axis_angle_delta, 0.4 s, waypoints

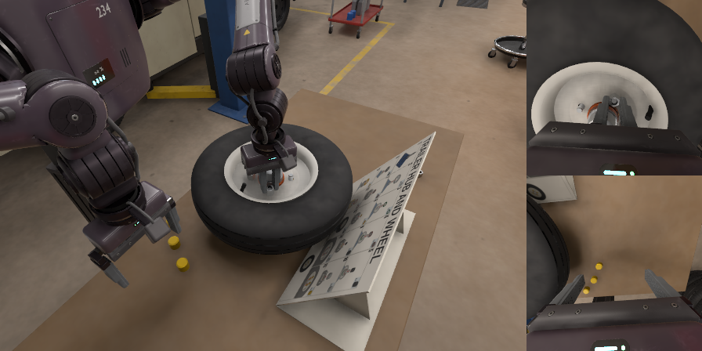R 338 -261 221, -1 1 -100, -25 -97 -1, 110. L 469 2 158, 0 0 -100, -79 -61 0, 18. Base. Camera 624 -442 664, -25 66 -71, 95 32 -4

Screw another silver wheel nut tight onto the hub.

right position: 0.0 0.0 0.0; rotation: -0.98 0.20 -0.07 0.1
left position: -0.6 -0.1 0.0; rotation: 0.02 -0.01 -1.00 5.9; gripper: 0.9
base: 0.0 0.0 0.0
